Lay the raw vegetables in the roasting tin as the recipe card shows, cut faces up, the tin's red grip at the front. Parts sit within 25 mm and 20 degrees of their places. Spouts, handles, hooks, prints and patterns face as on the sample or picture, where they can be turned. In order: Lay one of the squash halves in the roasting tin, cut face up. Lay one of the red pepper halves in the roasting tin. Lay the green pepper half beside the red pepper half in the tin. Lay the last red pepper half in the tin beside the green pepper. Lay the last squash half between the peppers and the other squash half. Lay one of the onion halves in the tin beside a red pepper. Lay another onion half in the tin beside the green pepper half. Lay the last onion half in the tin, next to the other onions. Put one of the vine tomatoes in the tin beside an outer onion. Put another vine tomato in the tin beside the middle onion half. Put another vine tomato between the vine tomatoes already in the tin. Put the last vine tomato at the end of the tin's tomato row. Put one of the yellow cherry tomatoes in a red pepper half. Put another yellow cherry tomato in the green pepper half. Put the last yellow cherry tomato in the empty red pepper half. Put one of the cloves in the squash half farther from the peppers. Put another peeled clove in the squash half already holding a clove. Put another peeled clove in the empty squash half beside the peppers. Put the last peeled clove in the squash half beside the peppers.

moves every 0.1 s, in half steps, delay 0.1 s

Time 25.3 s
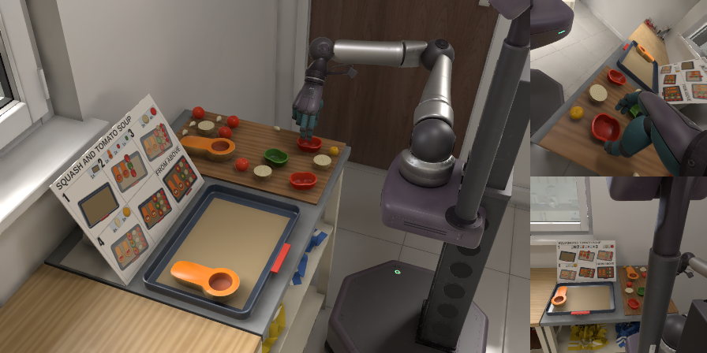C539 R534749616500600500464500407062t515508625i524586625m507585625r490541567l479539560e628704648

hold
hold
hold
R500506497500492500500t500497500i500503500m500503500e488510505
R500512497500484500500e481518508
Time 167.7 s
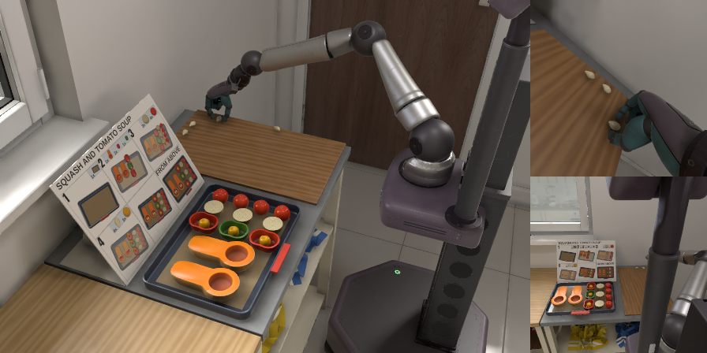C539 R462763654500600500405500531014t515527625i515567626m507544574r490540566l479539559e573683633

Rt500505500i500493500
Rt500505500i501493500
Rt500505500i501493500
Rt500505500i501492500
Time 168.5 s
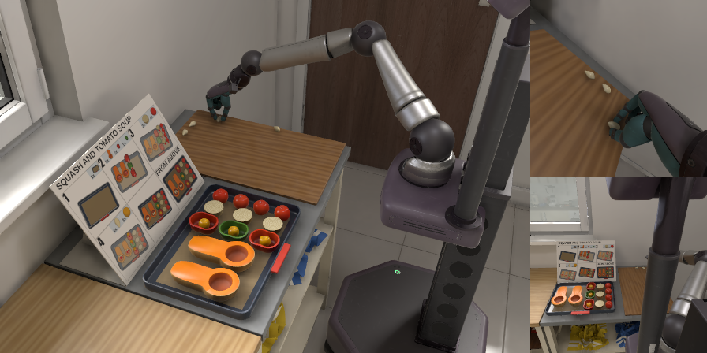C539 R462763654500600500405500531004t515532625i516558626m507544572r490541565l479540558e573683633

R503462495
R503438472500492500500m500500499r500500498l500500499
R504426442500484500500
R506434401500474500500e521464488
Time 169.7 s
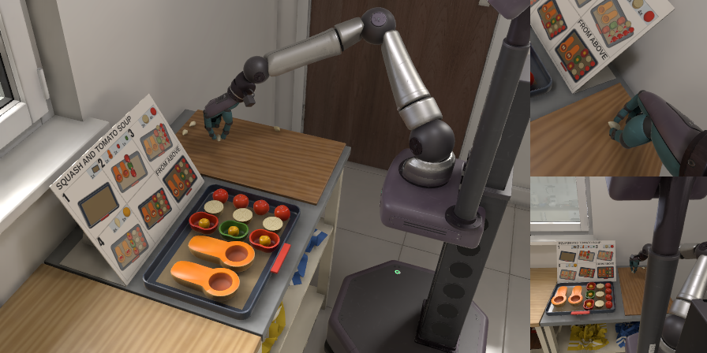C539 R465749604498600500401498489004t515532625i516558626m507544571r491540563l479540557e576670626

R512498345498464501500e468500480
R511498348498464501500e461502478
R511500348498464501500e456506475
R511500348498464501500e450508471
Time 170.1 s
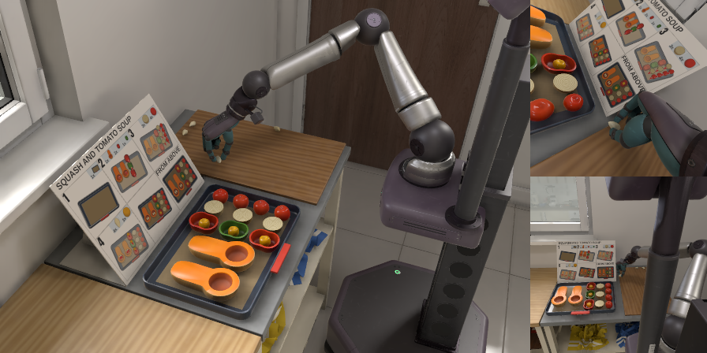C539 R467749574498600499406498465004t515532625i516558626m507544571r491540563l479540557e569669621

R510500346498464501500e445512468
R510498346498464501500e441514463
R511498348498464501500e437518459
R511498348498464501500e435522456
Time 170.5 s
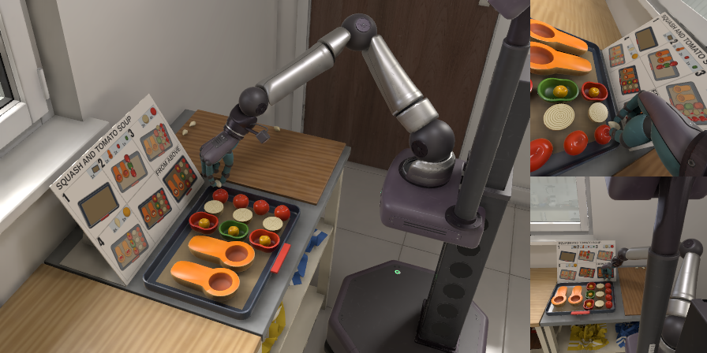C539 R468749547498600498416497446004t515532625i516558626m507544571r491540563l479540557e559671615

R511498348498464501500e432526450
R511498348498464501500e430532444
R511498348498464501500e429534437
R511498348498464501500e430540431
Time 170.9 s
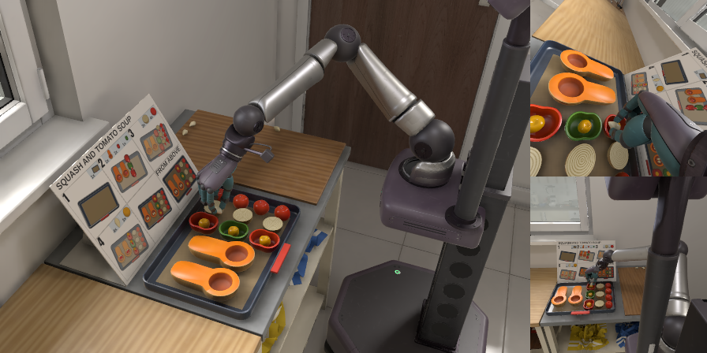C539 R469749524498600497428496431004t515532625i516558626m507544571r491540563l479540557e551675608

R511498348498464501500e429542424
R513498349498464501500e431548417
R511500350498464501500
R512504358498466501500
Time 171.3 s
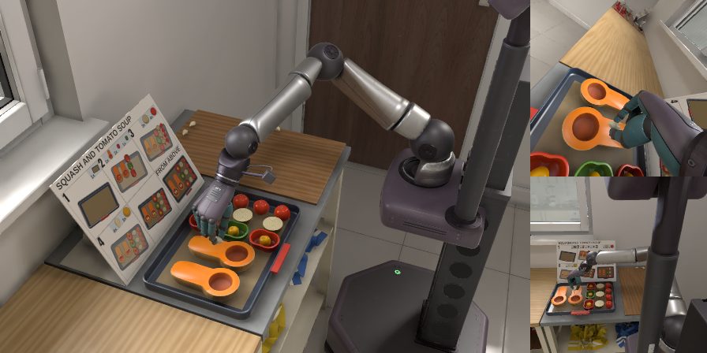C539 R471749498498600497445496417004t515532625i516558626m507544571r491540563l479540557e538681596

R511506372498468501500
R509512401498476501500
R508514434498482501500
R504512468
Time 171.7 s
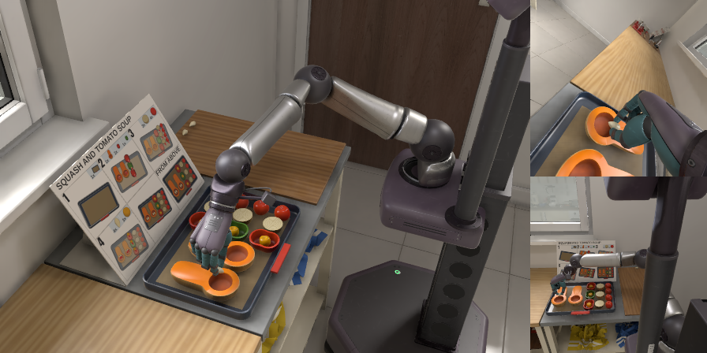C539 R472751476499600496460496408004t515532625i516558626m507544571r491540563l479540557e530689580

R503504487
hold
hold
hold
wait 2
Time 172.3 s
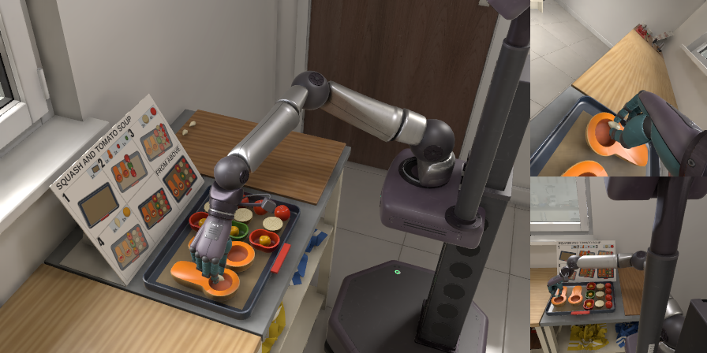C539 R472752473498600495463495407004t515532625i516558626m507544571r491540563l479540557e528692577

R503498503
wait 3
R503508500
R503518500
R504524502e494518502
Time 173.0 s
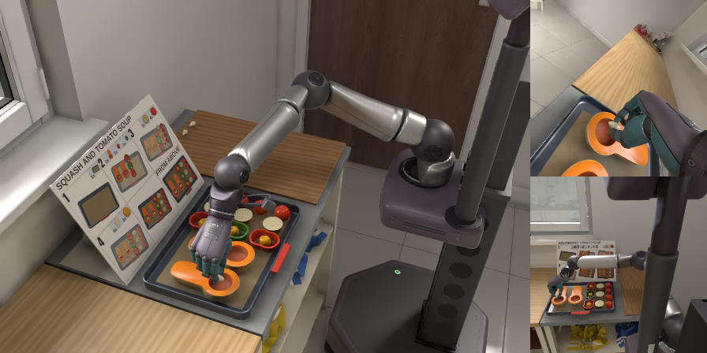C539 R472753474498600495463495407004t515532625i516558626m507544571r491540563l479540557e528692577

R503522500
hold
R503506500
hold
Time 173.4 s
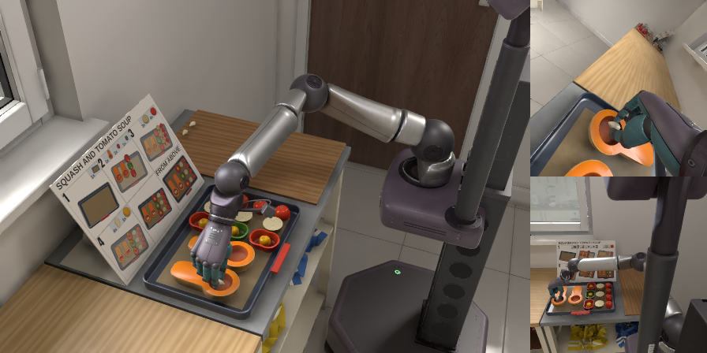C539 R472756474498600495463495407004t515532625i516558626m507544571r491540563l479540557e527694577

hold
hold
R501498502t501503499i500498499
Rt500501500i500499500
Rt500499500i500501500
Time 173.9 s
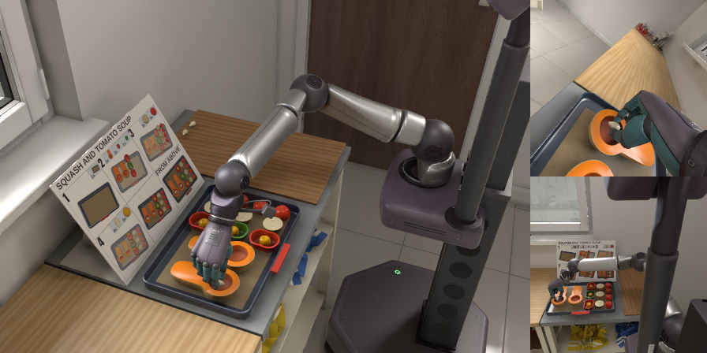C539 R472757474498600495463495407004t515532625i516558626m507544571r491540563l479540557e527694577

Rt500496500i500503500
Rt500496500i500504500
hold
Rt500501500i499503500m500500501r500500501l500500501
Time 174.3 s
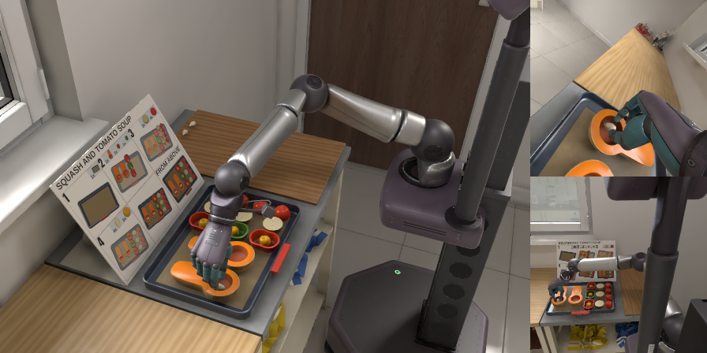C539 R472757474498600495463495407009t515528625i516561626m507544571r491540563l479540557e527694577

Rm500500502r500500502
R503496500
R503482503l500500501
R505464509
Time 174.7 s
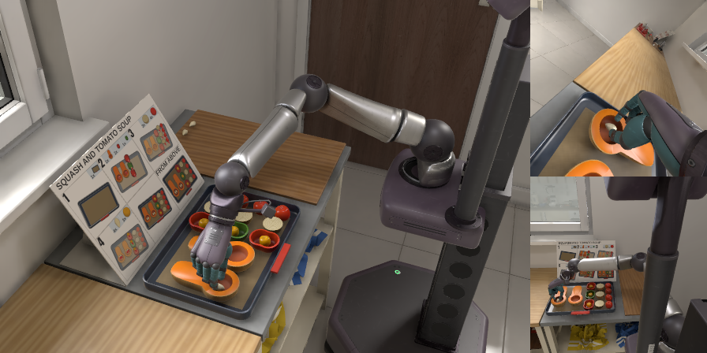C539 R472756474498600495463495407009t515530625i515563626m507544573r491540564l478540558e527694577

R508452540498508501500
R513450578500516500500m500500501r500500501l500500501
R513462616500526500500t500501500e550440591
R516474638502532499500e562438600
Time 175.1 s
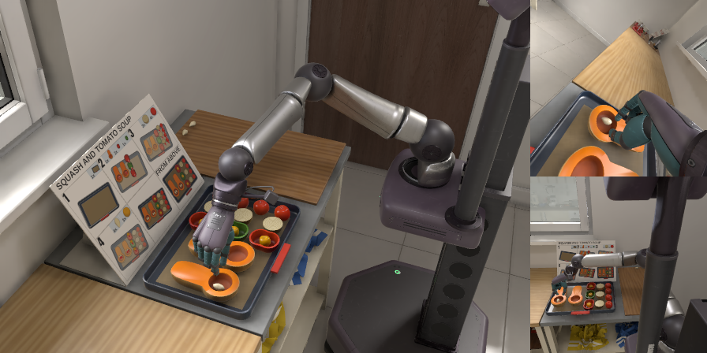C539 R473749481498600495458495410009t515530625i515563626m507544573r491540565l478539558e530689582

R513488648502536499500i500499500l501500501e570440597
R511496652502538499500e578440588
R507500653502540499500e581446579
R501500652502540499500e579454570
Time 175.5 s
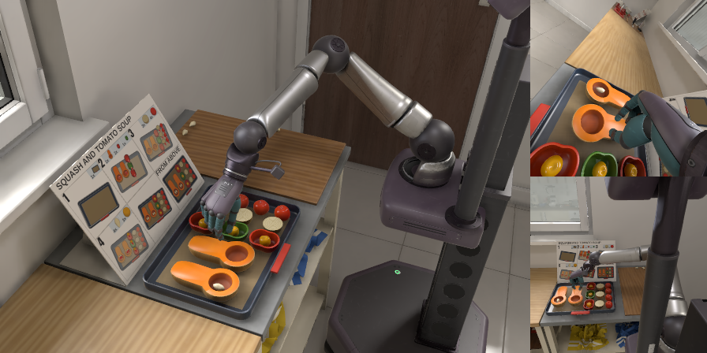C539 R475747507497600496439495421007t515531625i515563626m507544574r491540565l479539559e542678599

R496498652502540499500m499500501e577460561
R491498653502540499500e573466554
R489498652502540499500
R483498652502540499500
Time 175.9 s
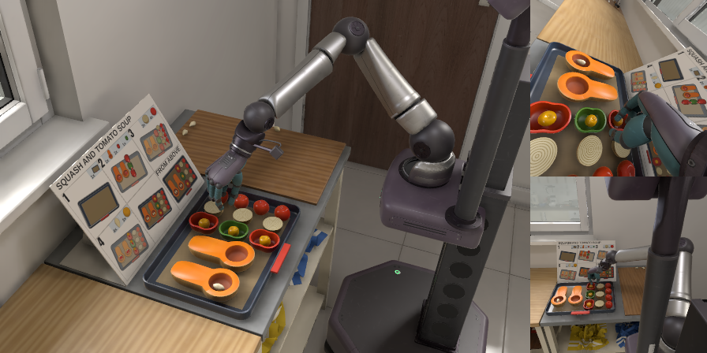C539 R474747533497600497422496437007t515531625i515562626m506544574r491540565l479539560e556670610

R477498651502540499500
R473498649502540499500e544490528
R468498649502540499500
R464498647502540499500
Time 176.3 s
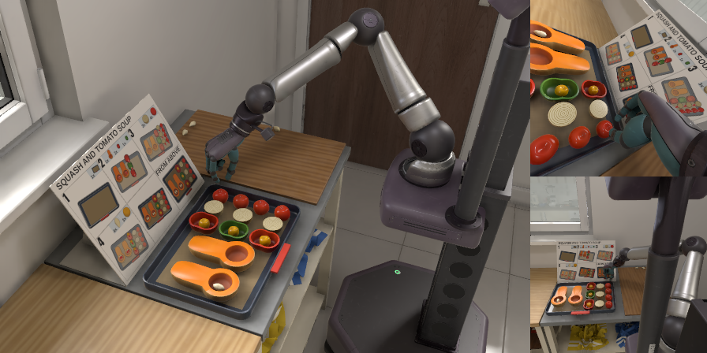C539 R469747562498600499408497461007t515531625i515562626m506544574r491540565l479539560e568666617

R458498647502540499500
R454498645502540499500
R448498641500540500500e495518512
R444498640500540500500e485524513
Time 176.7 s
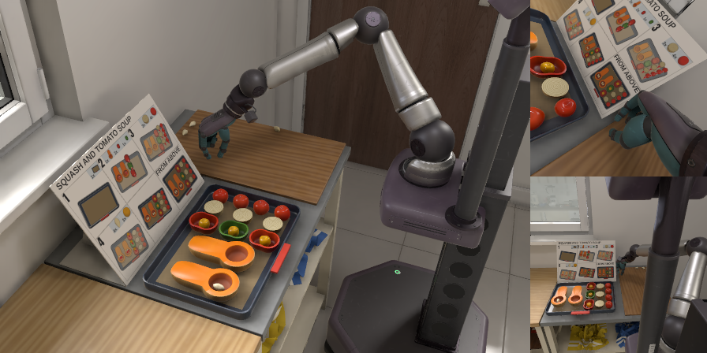C539 R463747584498600499402498481007t515531625i515562626m506544574r491540565l479539560e570667619

R440500638502540499500e475532510
R437498638502540499500
R434500633502540499500
R431498633500538500500
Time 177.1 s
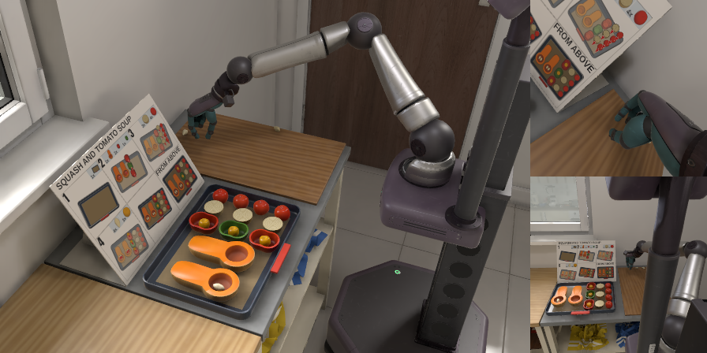C539 R452747608499600499400499504007t515531625i515562626m506544574r491540565l479539560e566672621

R430502623500536500500
R433504610500534500500
R447508583503526500500
R463510556503518500500
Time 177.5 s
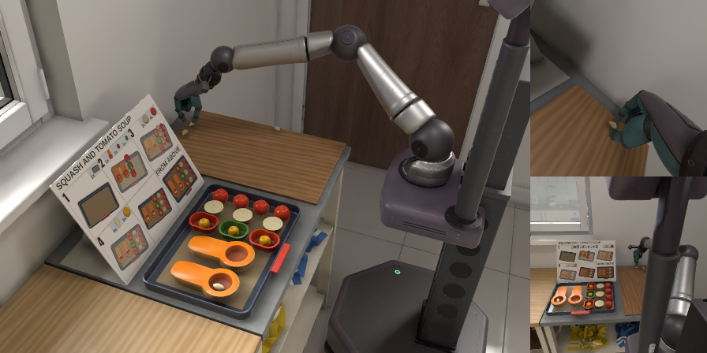C539 R439748631500600499404500527007t515531625i515562626m506544574r491540565l479539560e554683619

R483508530503510500500
hold
R500498503
hold
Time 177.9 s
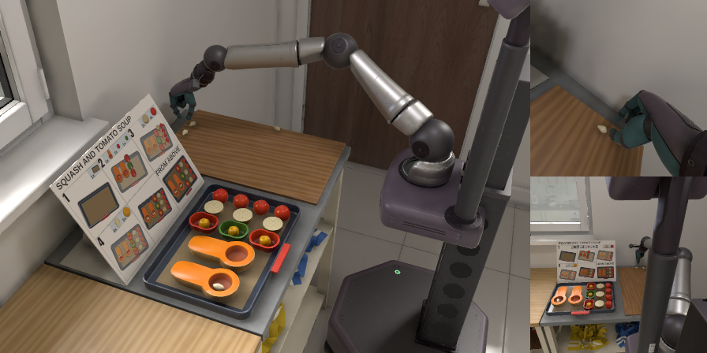C539 R437749635500600500405500532007t515531625i515562626m506544574r491540565l479539560e551685618

hold
hold
hold
R500498497
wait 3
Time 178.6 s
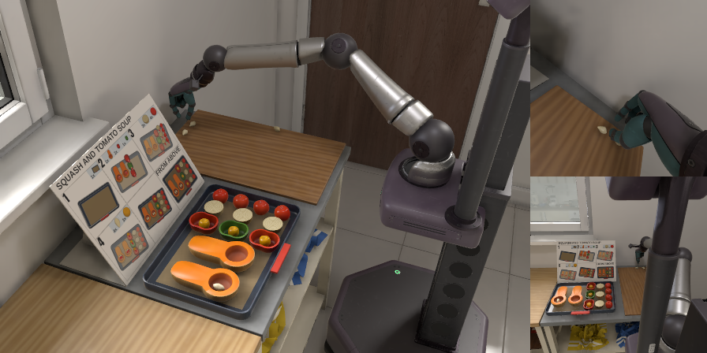C539 R436749635500600500405500532007t515531625i515562626m506544574r491540565l479539560e551685618

hold
R503510500500498500500t500495500i500505500e501512507
R504522499500496500500e500518513
R504542499
R503552500
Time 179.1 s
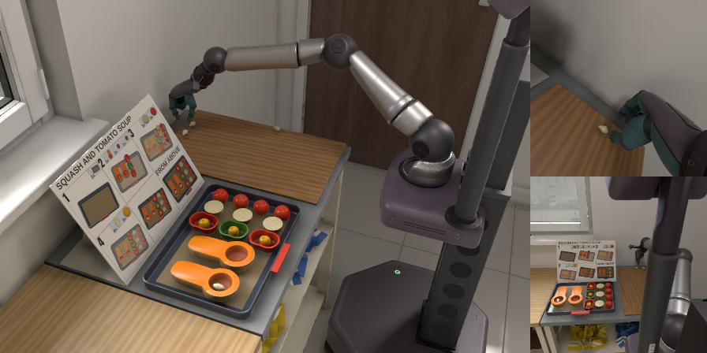C539 R436751635500600500405500530013t515527625i515566626m506544575r491540565l479539560e551687619

R503552500498498501500
R503544500
R503534500
R502526499
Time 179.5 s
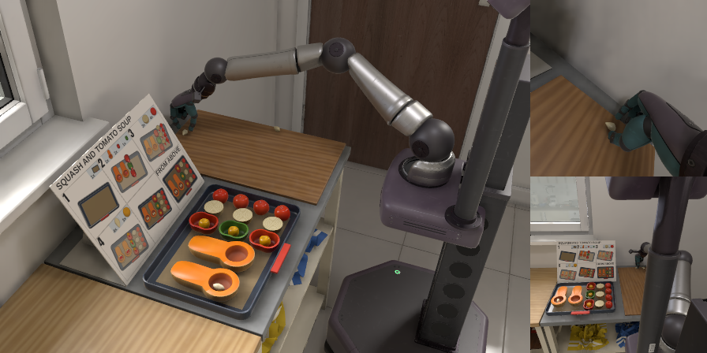C539 R437760635500600499404500529014t515526625i515567626m506544575r491540565l479539560e551690621

R502516499
hold
hold
hold
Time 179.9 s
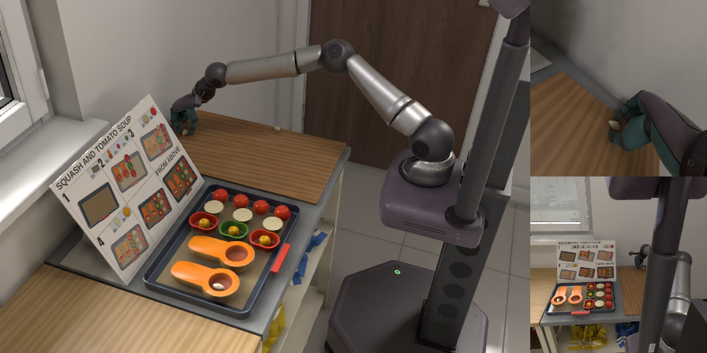C539 R436763634500600499404500529014t515526625i515567626m506544575r491540565l479539560e550691621

Rt500506500i500493500
hold
Rt500506500i501492500
Rt500505500i501492500
Rt500505500i501492500
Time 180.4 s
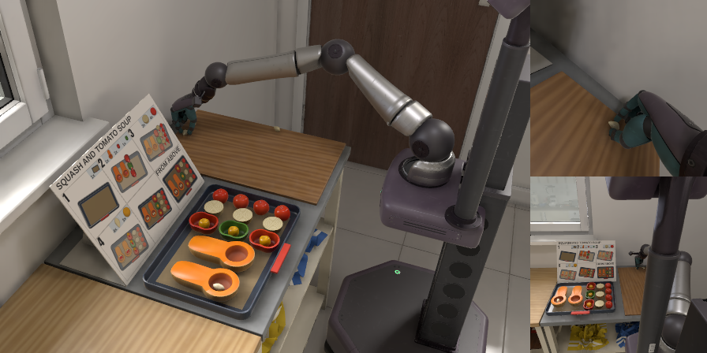C539 R436763634500600499404500529005t515532625i516559627m506544575r491540565l479539560e550691621

Rt500502499i500495498
R503496500t500503499m500500498r499500499l500500499
R503484500m501500497r499500498l500500498
R505464496
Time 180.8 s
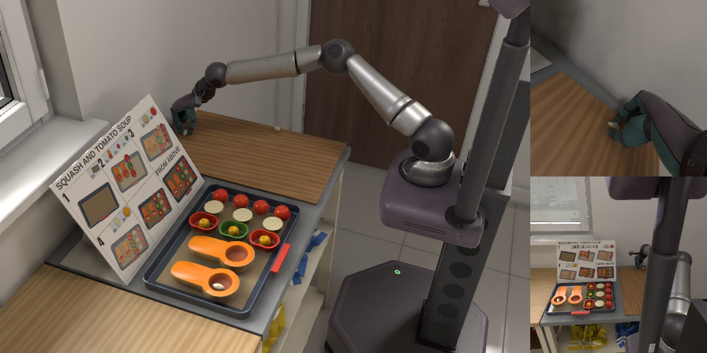C539 R436763635500600499404500529004t515531625i516557626m506544574r490540565l479539559e550691621

R518440478502492499500t500504499m500499498r500500498l500500498
R533426452500482497500
R554432418500472497500e552440509
R568452394500466497500
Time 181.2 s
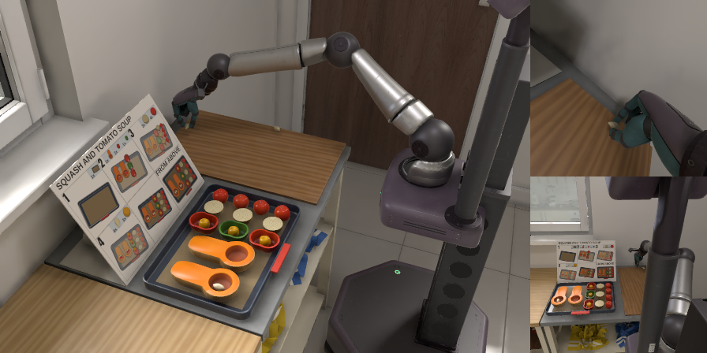C539 R441752628501600500402501521004t515532625i516558626m506543571r490540563l479540557e555683621

R577476377499464496500
R576488369499462496500
R574496363499462496500e538462499
R570498362499460496500
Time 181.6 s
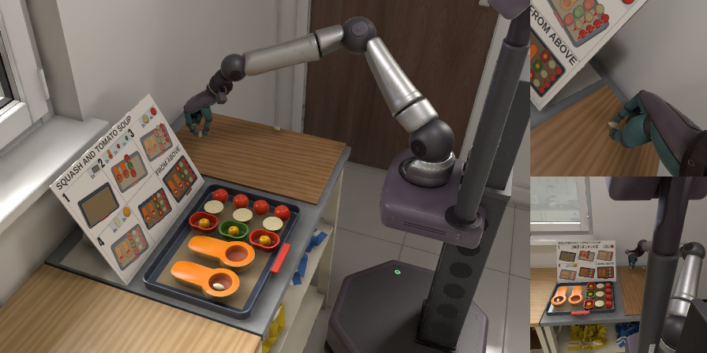C539 R452749609502600500400502502004t515532625i516558626m506543571r490540563l479540557e563675621

R566500360499460496500
R560500359499460496500
R556500358499460496500
R552498356499460496500e489492483
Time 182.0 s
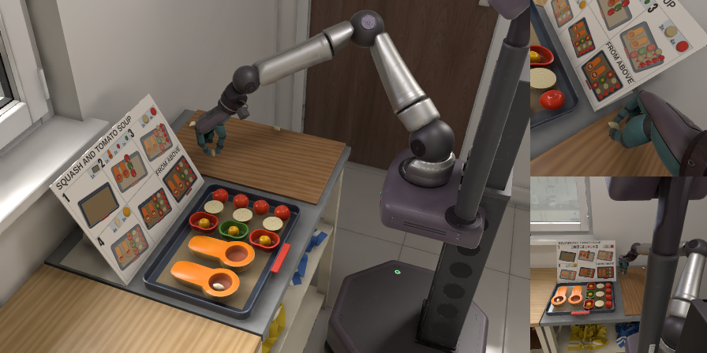C539 R463749585504600501402505479004t515532625i516558626m506543571r490540563l479540557e567670620

R548498354500460497500e478498479
R542498351502460496500e467502476
R538500352502460496500e458506468
R534500350502462496500e448510462
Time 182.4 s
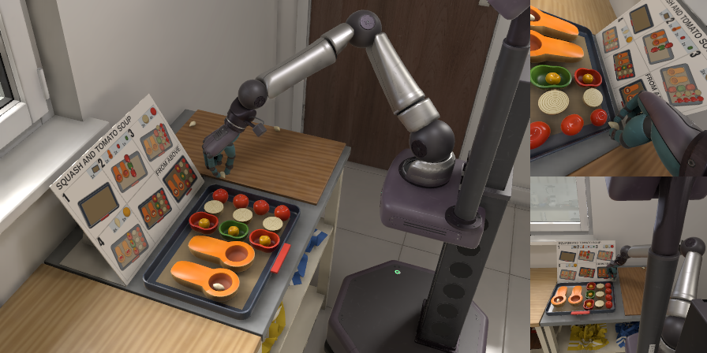C539 R471749556506600504412507454004t515532625i516558626m506543571r490540563l479540557e563668615

R528500349500462497500
R523498349500462497500
R518498350500460497500
R514498348503460497500
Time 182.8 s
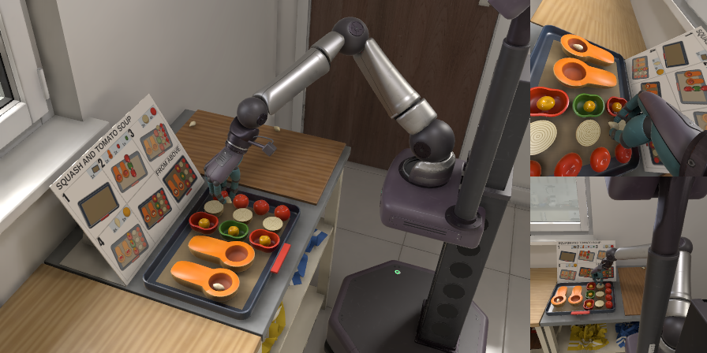C539 R475749530507600506425510435004t515532625i516558626m506543571r490540563l479540557e552671606

R510498349503460497500e426538424
R506498347503462497500e424544415
R501498348502462499500e425552406
R497500349502462499500e432552396
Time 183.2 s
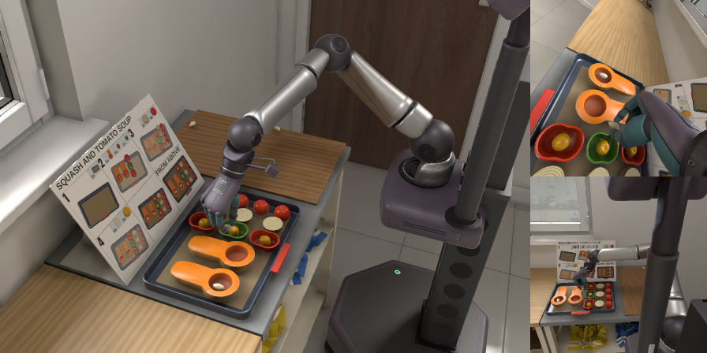C539 R476749504507599510442512419004t515532625i516558626m506543571r490540563l479540557e539677592

R493504357502464499500e439554389
R492506371502468499500e449554392
R494512401502476499500e464548413
R496514433501482502500
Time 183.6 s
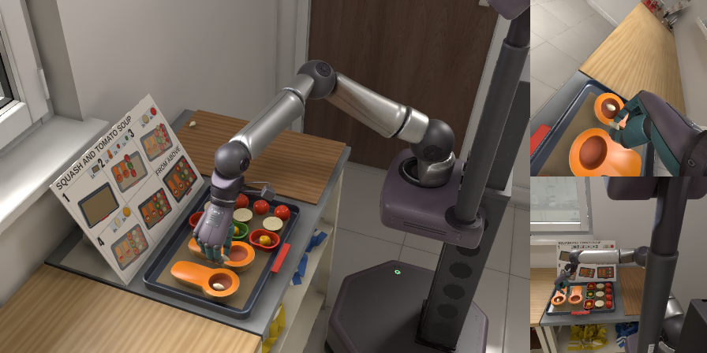C539 R474750481506599513460514410004t515532625i516558626m506543571r490540563l479540557e530686573

R499512467
hold
hold
hold
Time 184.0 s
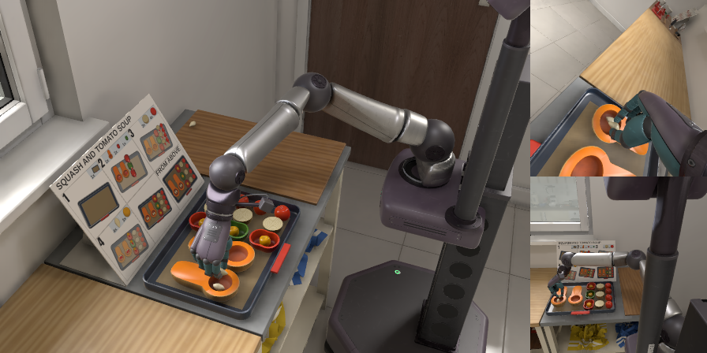C539 R474752477505599513463514408004t515532625i516558626m506543571r490540563l479540557e529689569

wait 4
R503496503
hold
hold
R503498500
hold
R503504500
R500514500
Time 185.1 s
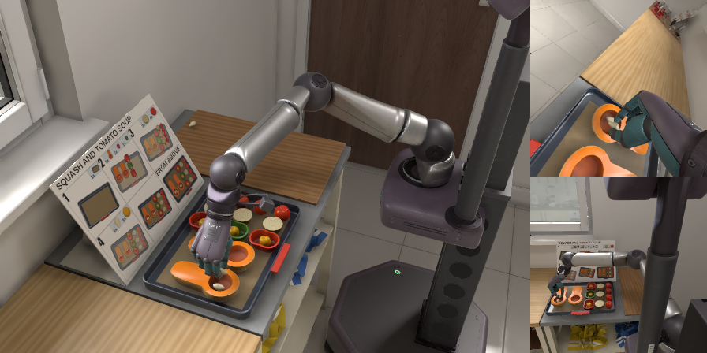C539 R474752477505599513463514408004t515532625i516558626m506543571r490540563l479540557e529689570

R500522500499500498500
R500524500
R503518500
hold
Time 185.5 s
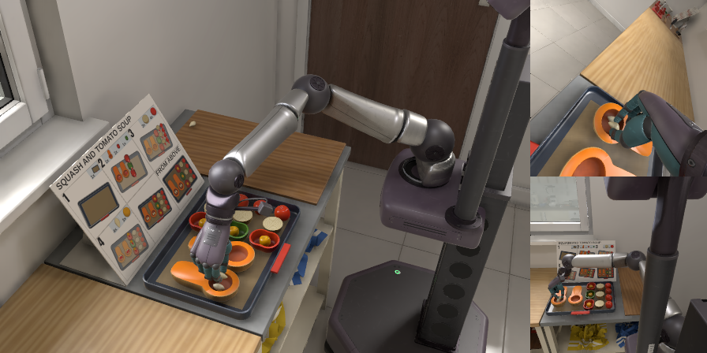C539 R473756477506599513463514408004t515532625i516558626m506543571r490540563l479540557e528691570

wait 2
Ri500498499m500500499
Rt500501500i500499500
Rt500499500i500501500m500500501
Rt500496500i500503500m500500501
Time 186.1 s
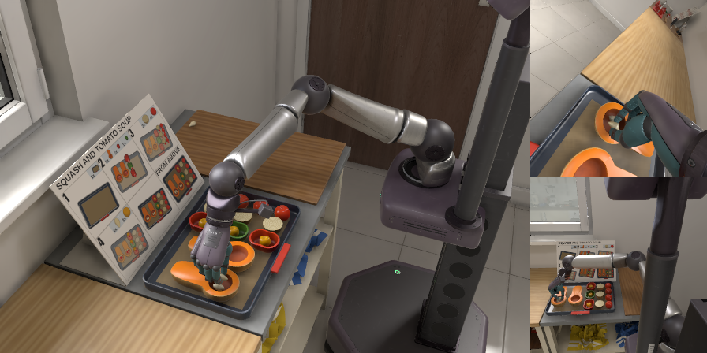C539 R474756477506599513463514408004t515532625i516558626m506543571r490540563l479540557e528691570

Ri500503500
hold
Rt500501500i499503500r500500501l500500501
Ri499503500
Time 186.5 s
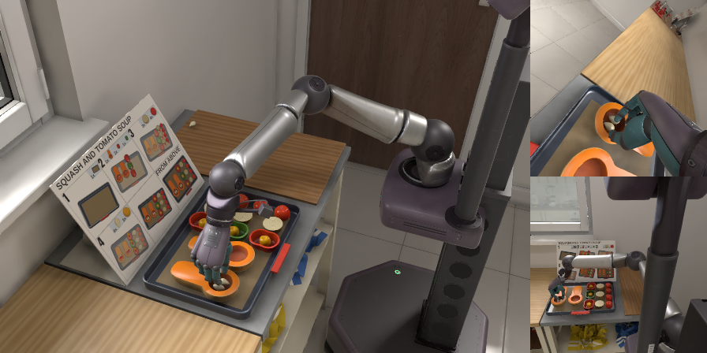C539 R474756477506599513463514408009t515528625i516560626m506544572r490540563l479540557e528691570

R501496502i499503500
R503482503i499503500
R502466509500502500500
R497454534498514501500i500501500m500500501r500500501
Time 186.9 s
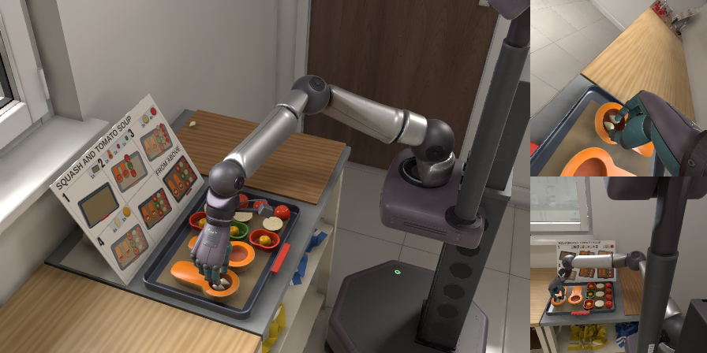C539 R474756477506599513463514408009t515530625i515563626m506544572r490540564l478540558e528691570

R492454566498530501500t500501500i500499500m500500502r500500502l501500501e524456548
R488464595498550501500e536442566
R488476608498562501500e548434567
R489486613498568501500l500500501
